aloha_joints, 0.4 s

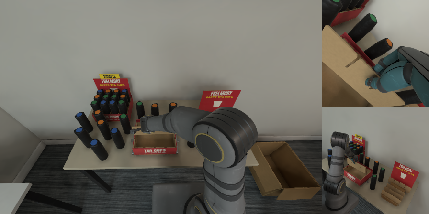R joints -17 15 20 123 -72 30 95, 443 201 948, 4 -5 -100, 100 0 4, 0, tips 13 34 104, 17 45 105, 4 45 105. Torso joints 567. Base. Camera 20 158 1541, 70 -2 -71, -2 -100 0
[-0.301, 0.257, 0.349, 2.140, -1.254, 0.522, 1.658, 0.00, 0.013, 0.034, 0.104, 0.017, 0.045, 0.105, 0.004, 0.045, 0.105, 0.567, 0.000, 0.000, 0.000]

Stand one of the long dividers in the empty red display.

[-0.351, 0.328, 0.321, 2.145, -1.404, 0.532, 1.836, 0.00, 0.015, 0.050, 0.098, 0.017, 0.034, 0.101, 0.004, 0.039, 0.102, 0.567, 0.000, 0.000, 0.000]
